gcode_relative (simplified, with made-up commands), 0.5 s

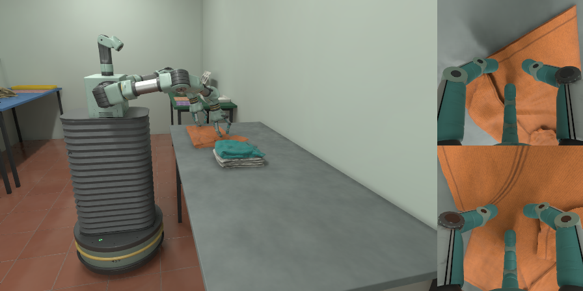R 653 -109 41, 29 -1 -96, -95 7 -29, 40, tips 0 -28 147, 25 14 146, -25 14 147. L 563 158 39, 29 2 -96, 95 12 29, 37, tips 0 26 147, 23 -13 147, -23 -13 147. Base. Camera 307 -1566 473, 21 92 -32, 98 -21 2

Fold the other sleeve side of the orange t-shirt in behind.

T1 G91 G1 X1.7 Y-15.7 Z18.4 A0.9 B8.3 C-5.4 S38.7
T1 M100 (thumb) 0.0 -0.9 0.0
T1 M100 (index) -1.6 -1.0 0.0
T1 M100 (middle) 1.5 -1.0 0.0
T2 G91 G1 X4.1 Y0.3 Z18.9 A-1.6 B8.8 C5.3 S28.2
T2 M100 (thumb) 0.0 -4.9 -1.1
T2 M100 (index) -6.4 3.8 -2.3
T2 M100 (middle) 6.6 3.8 -2.2
